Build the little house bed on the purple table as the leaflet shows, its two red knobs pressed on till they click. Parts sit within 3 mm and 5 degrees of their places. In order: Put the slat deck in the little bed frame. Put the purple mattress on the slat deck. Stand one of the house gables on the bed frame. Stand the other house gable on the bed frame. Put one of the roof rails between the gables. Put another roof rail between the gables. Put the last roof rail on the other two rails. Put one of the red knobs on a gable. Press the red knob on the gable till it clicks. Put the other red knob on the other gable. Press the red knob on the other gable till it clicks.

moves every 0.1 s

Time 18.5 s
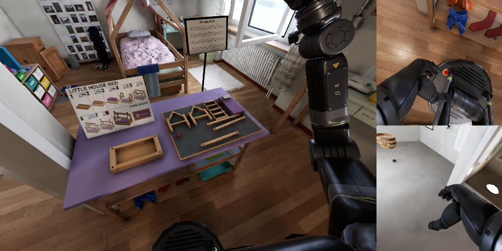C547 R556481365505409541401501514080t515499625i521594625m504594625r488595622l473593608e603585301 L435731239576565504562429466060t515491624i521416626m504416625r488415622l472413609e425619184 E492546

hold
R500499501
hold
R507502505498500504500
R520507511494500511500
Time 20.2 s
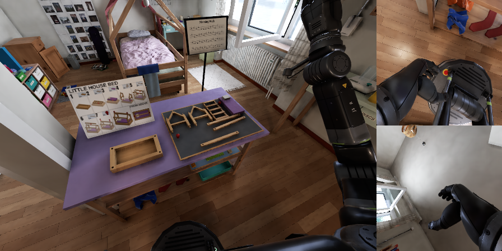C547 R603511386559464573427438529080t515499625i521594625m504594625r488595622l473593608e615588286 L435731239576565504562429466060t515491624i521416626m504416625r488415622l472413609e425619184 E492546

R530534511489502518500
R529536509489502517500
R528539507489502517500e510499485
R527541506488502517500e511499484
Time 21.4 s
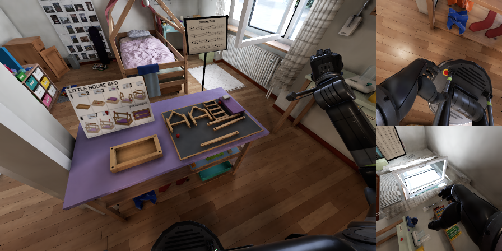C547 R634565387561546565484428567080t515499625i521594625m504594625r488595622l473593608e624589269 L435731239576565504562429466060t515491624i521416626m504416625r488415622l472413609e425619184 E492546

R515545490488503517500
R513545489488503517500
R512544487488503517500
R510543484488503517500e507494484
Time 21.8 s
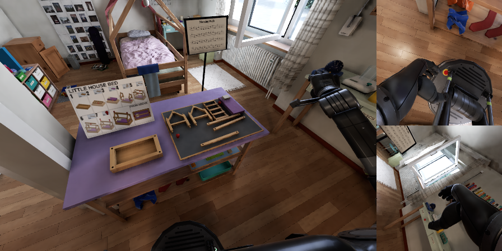C547 R639584381549569553503438578080t515499625i521594625m504594625r488595622l473593608e626589263 L435731239576565504562429466060t515491624i521416626m504416625r488415622l472413609e425619184 E492546

R508543482488503517500
R506542480488503517500
R504542479487503516500
R504540477487503517500
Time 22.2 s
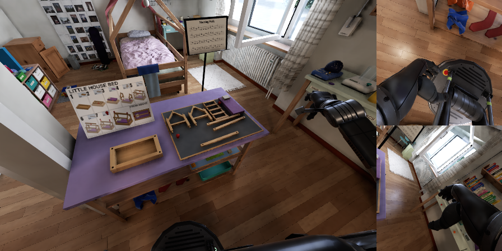C547 R641603372533587538519455587080t515499625i521594625m504594625r488595622l473593608e628588257 L435731239576565504562429466060t515491624i521416626m504416625r488415622l472413609e425620184 E492546

R503538476488503517500
R501537475488503517500
R498535473488502516500
R497533471487502516500
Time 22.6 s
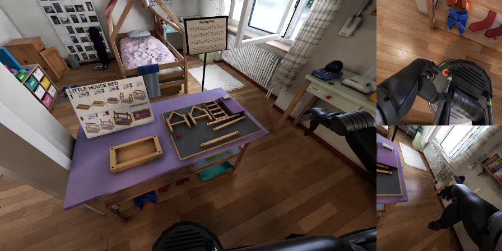C547 R641618360512597522531475592080t515499625i521594625m504594625r488595622l473593608e629588251 L435731239576565504562429466060t515491624i521416626m504416625r488415622l472413609e425620184 E492546

R496531470488503516500
R496528472489503516500
R497524476490502514500
R497517483492501510500
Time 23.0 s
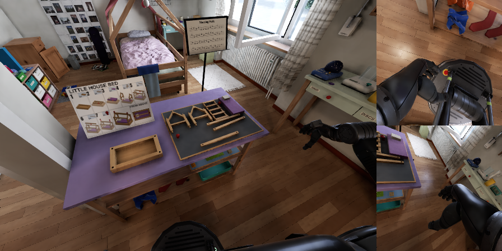C547 R639630349492599507537496593080t515499625i521594625m504594625r488595622l473593608e628591245 L435731239576565504562429466060t515491624i521416626m504416625r488415622l472413609e425620184 E492546

R498511490495501505500
R499504496498501502500
R499500500
hold
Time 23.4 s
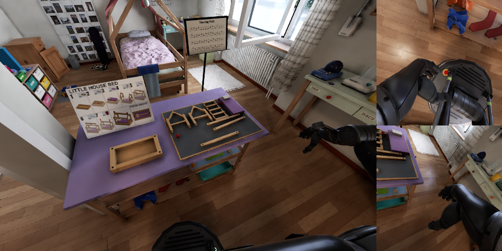C547 R638632347488599505538500593080t515499625i521594625m504594625r488595622l473593608e628591244 L435731239576565504562429466060t515491624i521416626m504416625r488415622l472413609e425620184 E492546

hold
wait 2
B500499503
B501496511
B502491522
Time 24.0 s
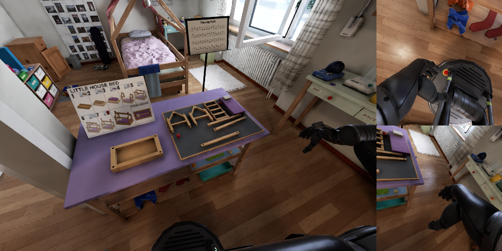C547 R639631347489599505538500593080t515499625i521594625m504594625r488595622l473593608e629591245 L435731239576565504562429466060t515491624i521416626m504416625r488415622l472413609e425620185 E492546

B504486534
B505481544
B506477554
B507474563
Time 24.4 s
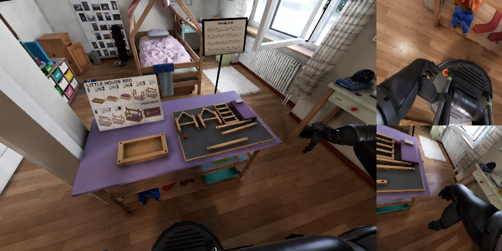C547 R639631347489599505538500593080t515499625i521594625m504594625r488595622l473593608e629591245 L435731240576565504562429466060t515491624i521416626m504416625r488415622l472413609e425620185 E492546

B509472568
B509470574
B510469577
B510468578
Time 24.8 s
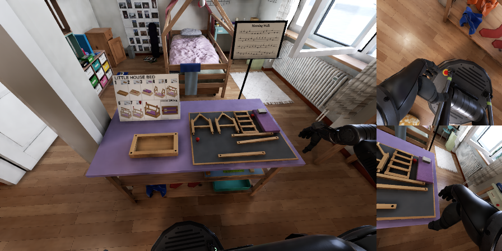C547 R638632347488599505538500593080t515499625i521594625m504594625r488595622l473593608e628591245 L435731239576565504562429466060t515491624i521416626m504416625r488415622l472413609e424620185 E492546

B510467579
B509469576
B509471571
B508473566
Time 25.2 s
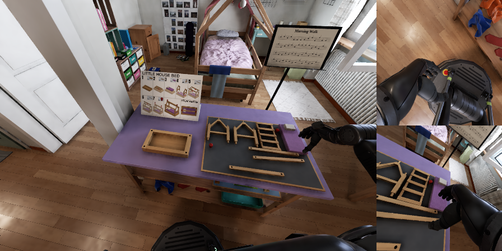C547 R638632347488599505538500593080t515499625i521594625m504594625r488595622l473593608e627591245 L434731239576565504562429466060t515491624i521416626m504416625r488415622l472413609e424620185 E492546

B507476559
L499500501 B506480551
B505483541
B503488529
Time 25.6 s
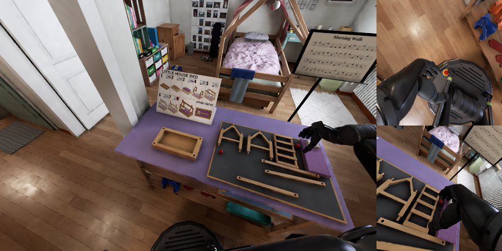C547 R638632347489599505538500593080t515499625i521594625m504594625r488595622l473593608e627591244 L434731239576565504562429466060t515491624i521416626m504416625r488415622l472413609e424620184 E492546

B501493516
hold
hold
hold
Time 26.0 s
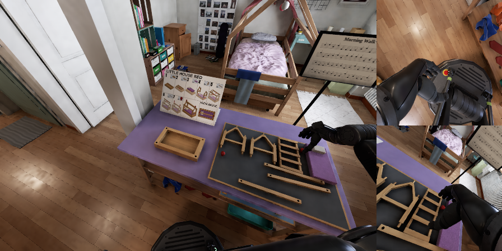C547 R638631347489599505538500593080t515499625i521594625m504594625r488595622l473593608e628591244 L434731239576565504562429466060t515491624i521416626m504416625r488415622l472413609e424620184 E492546

hold
hold
hold
hold
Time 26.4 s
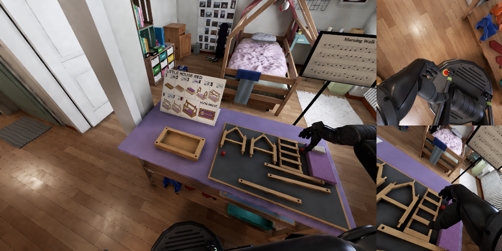C547 R638632347488599505538500593080t515499625i521594625m504594625r488595622l473593608e628591244 L435731239576565504562429466060t515491624i521416626m504416625r488415622l472413609e425620184 E492546

hold
R499505501
R499513501
R499523501
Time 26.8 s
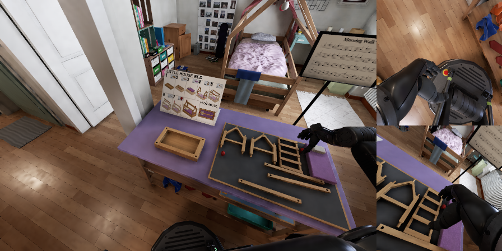C547 R638635347489599505538500593080t515499625i521594625m504594625r488595622l473593608e628592245 L435731239576565504562429466060t515491624i521416626m504416625r488415622l472413609e425620184 E492546

R499529501
R499532501
R499531501
R499525501
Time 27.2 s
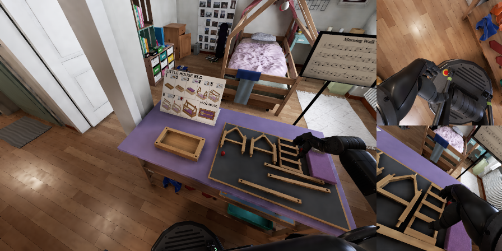C547 R638648347488599504538500593080t515499625i521594625m504594625r488595622l473593608e625597245 L435731239576565504562429466060t515491624i521416626m504416625r488415622l472413609e425620184 E492546

R499517501
R499508500
hold
hold
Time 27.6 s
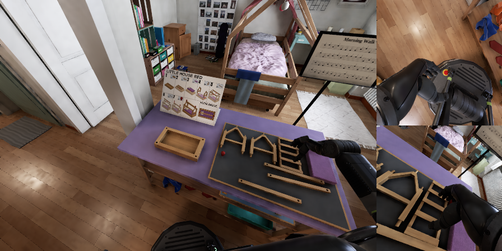C547 R638651347488599505538500593080t515499625i521594625m504594625r488595622l473593608e623598245 L435731239576565504562429466060t515491624i521416626m504416625r488415622l472413609e425620184 E492546

R499499501
hold
R499504501
R500511502500499499500
R500518502
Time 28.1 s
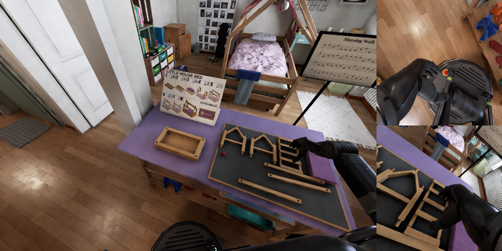C547 R639654347489599505537500593080t515499625i521594625m504594625r488595622l473593608e623599245 L435731239576565504562429466060t515491624i521416626m504416625r488415622l472413609e425620184 E492546

R500521501
R499521500
R499516501
R499510501
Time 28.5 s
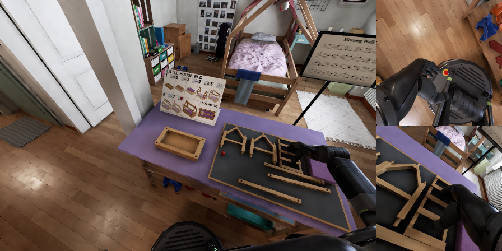C547 R639662347489599505537500593080t515499625i521594625m504594625r488595622l473593608e621602247 L435731239576565504562429466060t515491624i521416626m504416625r488415622l472413609e425620184 E492546

R499504501
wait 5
R499499500
hold
hold
hold
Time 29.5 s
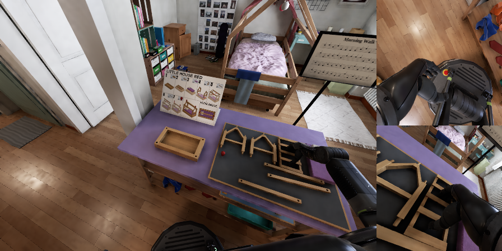C547 R639663347489599505537500593080t515499625i521594625m504594625r488595622l473593608e620603247 L435731239576565504562429466060t515491624i521416626m504416625r488415622l472413609e425620184 E492546

Rt502514500i500486501r500488500
hold
Ri500488500
Rt501508499i500492499
Rt502511499i500489499r500497500
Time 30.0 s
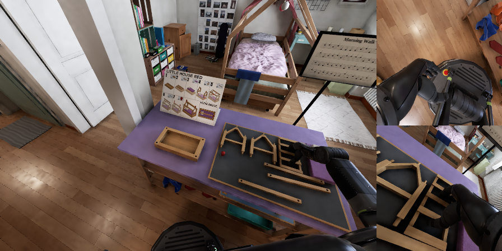C547 R639663347489599505537500593067t517508624i521584626m504594625r488585622l473593608e620603247 L435731239576565504562429466060t515491624i521416626m504416625r488415622l472413609e425620184 E492546

Ri500486499r500496500
Ri500484498r500496499
Rr500496499
Ri499484498
